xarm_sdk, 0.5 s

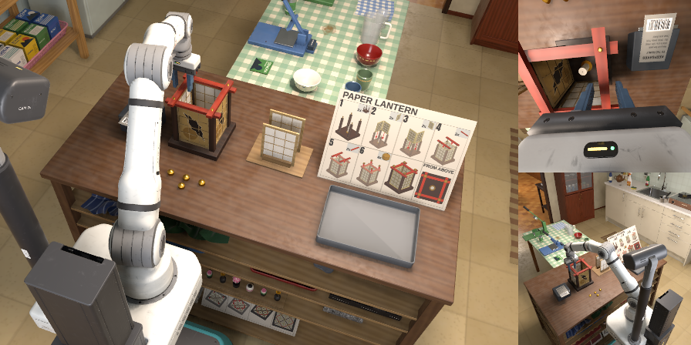R 663 155 210, 0 0 -100, 3 100 0, 40. Base. Camera -476 -407 1282, 63 16 -76, 31 -95 6
arm.set_servo_cartesian([663.1, 155.3, 209.6, 180.0, 0.2, 178.4])
arm.set_gripper_position(307)
base.move(0.0, 0.0, 0.0)

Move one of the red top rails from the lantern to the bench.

arm.set_servo_cartesian([663.3, 155.4, 209.2, 180.0, 0.2, 178.4])
arm.set_gripper_position(0)
base.move(-0.1, 0.0, 0.0)
